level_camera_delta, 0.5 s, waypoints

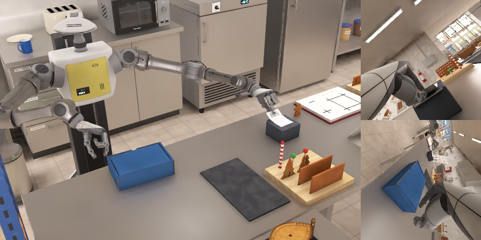R -366 911 1321, 17 82 -54, 95 1 32, 14, tips 15 29 134, 16 72 136, 7 47 80, -11 44 71. L 413 956 1697, 38 67 -64, -35 74 57, 0, tips 17 -43 133, 18 -55 135, 7 -47 76, -11 -44 68. Base. Camera 1897, -2 50 86, 100 4 0

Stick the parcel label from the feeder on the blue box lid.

R500500500500500500501t500500500i500499500m500500500r500500499 L510425484500500500501t500491497i502510496m500500495r500499494 B500500500
